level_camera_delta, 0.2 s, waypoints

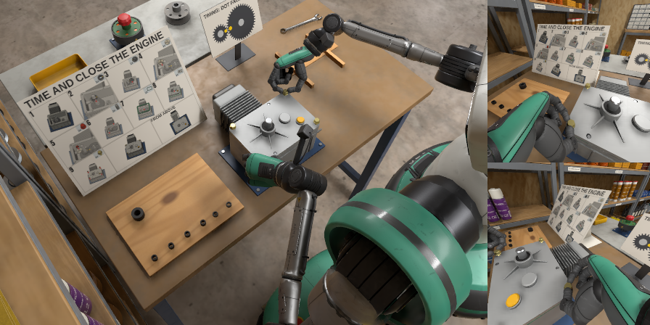R 120 919 754, -8 82 -57, -99 1 15, 2, tips 18 35 106, 19 60 109, 7 44 69, -9 40 61, -20 39 55. L 53 920 539, 9 82 56, 99 0 -16, 2, tips 18 -34 106, 19 -58 107, 7 -44 71, -10 -40 63, -21 -39 57. Base. Camera 1926, 0 87 50, 100 0 0

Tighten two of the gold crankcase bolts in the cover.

R502502500501538499498t502516490i503481487m500500498r500500498l500500499 L502501501500537500498t500498499i500504499m500500500r500500500l500500500 B500500500
